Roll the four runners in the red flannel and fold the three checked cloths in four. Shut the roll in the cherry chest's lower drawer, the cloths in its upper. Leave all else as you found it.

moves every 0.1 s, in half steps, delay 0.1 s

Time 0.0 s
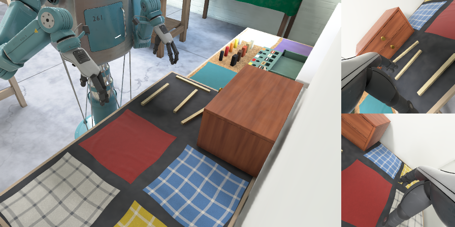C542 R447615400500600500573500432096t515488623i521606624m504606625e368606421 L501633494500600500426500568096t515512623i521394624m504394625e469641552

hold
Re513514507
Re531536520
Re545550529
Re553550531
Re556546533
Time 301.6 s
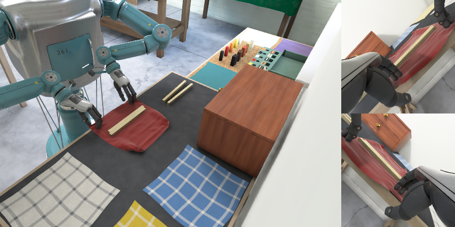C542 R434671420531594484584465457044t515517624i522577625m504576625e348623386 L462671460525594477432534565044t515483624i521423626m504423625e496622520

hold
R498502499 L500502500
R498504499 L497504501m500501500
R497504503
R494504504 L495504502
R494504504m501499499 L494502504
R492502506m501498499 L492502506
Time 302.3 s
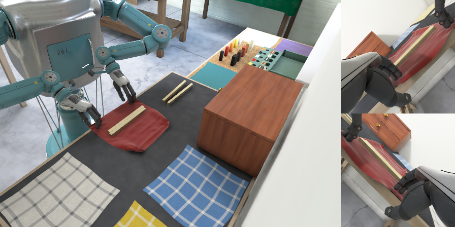C542 R433671420531594484583465457045t515517624i522577625m504578626e347623386 L461671460526594477432535564045t515483624i521423626m504422625e496622520

R492502506 L494502506
R494502504m500497500 L494502504m500503500
R497502503 L497504503
R497502501
Lm500503500
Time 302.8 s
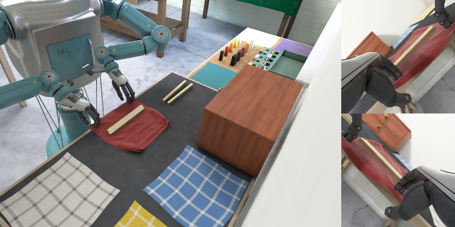C542 R432671422531594484583465457045t515517624i522577625m505577625e346624386 L460671461526594477432535564045t515483624i521423626m504422625e496623520

Rm500497500
Lm500504500
Rt500497500i500503500m499500500 L500502500t500503500i500497500m500501500
R500502500500502500500m499501500 L502496501t500508500i500492500m500495500e503490497
R500500500 L502488501501500503500t500508500i500492500m500493500
R500494500499500497500m500501500 L506472500503500503500m500493500
R500492500498500495500 L514462503503500503500
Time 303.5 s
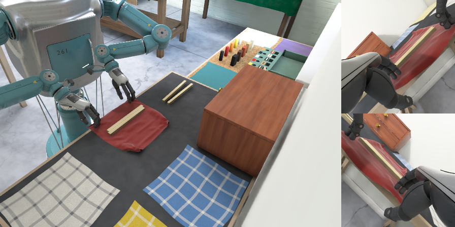C542 R431671422531594483583465457049t515515624i522579625m504578625e346624386 L460669462525594477432533565058t515490624i521416626m504417626e496622519

R502492501498500495500m500501500 L532460507504498506500
R503494499498500495500 L551464512506496508500
R507496498498500495500e504496499 L572470517507494509500e533446575
R507500498498500495500 L586474522509494510500e529440591
R509502499498500495500 L591474524509494510500e520444598
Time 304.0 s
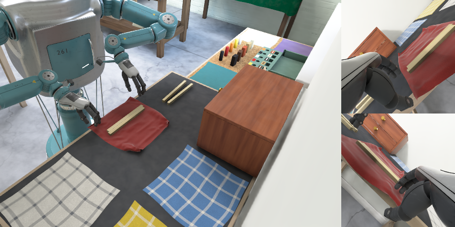C542 R432669421535592481581460458050t515514624i522579625m504579625e346624386 L473660465519597483428525564061t515491624i521415626m504415626e502612531

R507502498497500497500 L593476526509494510500e510452597
R507500498497500497500 L591480526507492511500e501460587
R505502498497500497500 L591486526507492511500
R503504499499500497500 L587498524507494509500
R503502499 L585510524509494510500
